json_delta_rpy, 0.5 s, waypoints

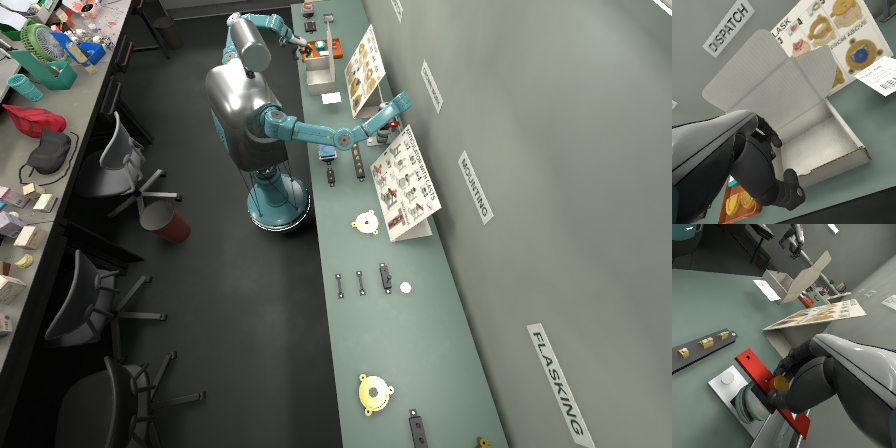R 585 -377 137, 0 0 -100, 24 97 0, 19, tips 15 30 125, 24 63 125, 6 64 125. L 462 238 173, 1 0 -100, -99 17 -1, 24, tips 16 -20 106, 16 -74 107, 6 -43 74. Base. Camera -143 -1184 1168, 20 39 -90, 85 -52 -3

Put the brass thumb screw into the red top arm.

{"right": {"position": {"x": -0.1, "y": 0.0, "z": -0.9}, "rotation": {"roll": -0.1, "pitch": 0.5, "yaw": -29.7}, "grip": 0.05, "thumb": {"thumb_x": 1.0, "thumb_y": 17.5, "thumb_z": -5.5}, "index": {"index_x": -0.9, "index_y": -8.1, "index_z": -3.0}, "middle": {"middle_x": 0.0, "middle_y": -9.0, "middle_z": -3.0}}, "left": {"position": {"x": -0.1, "y": -0.2, "z": -0.4}, "thumb": {"thumb_x": 0.1, "thumb_y": -0.1, "thumb_z": 0.0}, "index": {"index_x": 0.1, "index_y": -0.3, "index_z": 0.0}, "middle": {"middle_x": 0.0, "middle_y": 0.0, "middle_z": -0.9}}, "base": {"forward": 0.0, "left": 0.4, "turn_left": 0.0}}
